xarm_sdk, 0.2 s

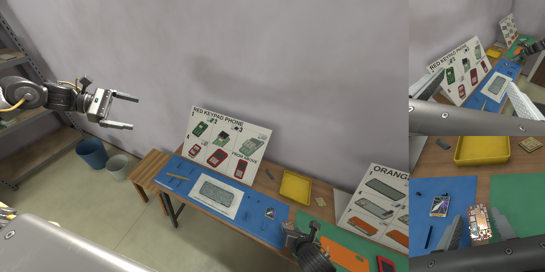R 456 -237 24, 70 6 -72, 8 -100 0, 51. L 497 415 424, 43 -82 -38, -90 -35 -26, 110. Camera 128 26 775, 68 23 -70, 32 -95 0
right.set_servo_cartesian([456.0, -237.1, 23.6, -179.8, -44.4, 4.6])
right.set_gripper_position(391)
left.set_servo_cartesian([497.5, 415.0, 423.9, -145.8, -62.8, -99.9])
left.set_gripper_position(850)

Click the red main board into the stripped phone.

right.set_servo_cartesian([457.0, -236.8, 15.6, -179.8, -44.3, 4.9])
left.set_servo_cartesian([497.4, 415.1, 423.9, -145.8, -62.8, -99.9])
